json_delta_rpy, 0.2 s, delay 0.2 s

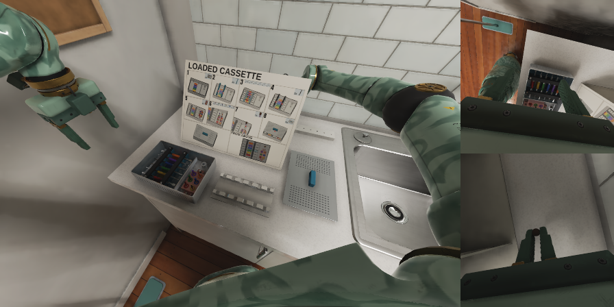R 651 -327 50, 27 41 -87, 83 -56 0, 11. L 509 252 190, 0 1 -100, 82 -57 -1, 78. Base. Head -13 50. Camera 139 -17 467, 62 -14 -77, -22 -97 0

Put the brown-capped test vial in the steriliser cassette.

{"right": {"position": {"x": -28.5, "y": -29.8, "z": 24.7}, "rotation": {"roll": -0.1, "pitch": -0.1, "yaw": -5.0}, "grip": 0.08}}
